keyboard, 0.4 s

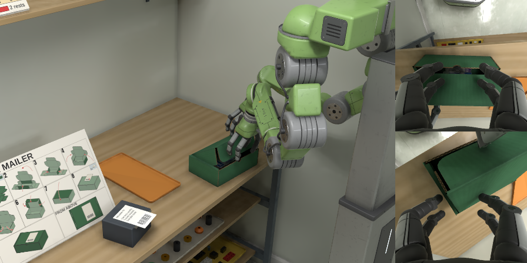R 187 972 1819, -39 92 -4, -83 -37 -42, 67, tips 18 -42 147, 18 41 146, -18 42 147, -18 -42 147. L 187 970 1669, -16 98 15, -70 0 -72, 68, tips 18 42 147, 18 -42 147, -18 -42 147, -18 42 147. Base. Camera 1091, 1 47 88, 100 -3 0

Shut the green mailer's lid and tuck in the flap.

R> d4 f13 q6 x12 index 0 1 0 L> a1 f19 w1
